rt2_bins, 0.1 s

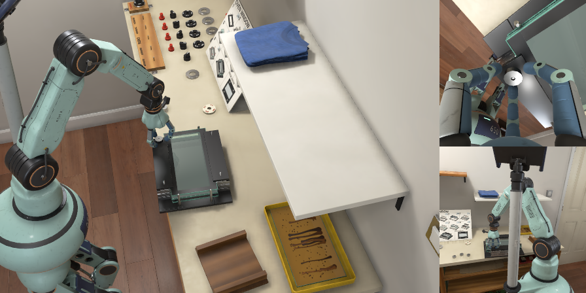R 370 224 91, 0 0 -100, 39 -92 0, 39, tips 0 -27 146, 24 13 147, -24 14 147. Base. Camera 318 -1151 1491, 14 67 -73, 97 -23 -3

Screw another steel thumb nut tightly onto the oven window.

0 128 130 132 128 128 130 182 128 127 128 129 129 128 127 129 128 128 128 128
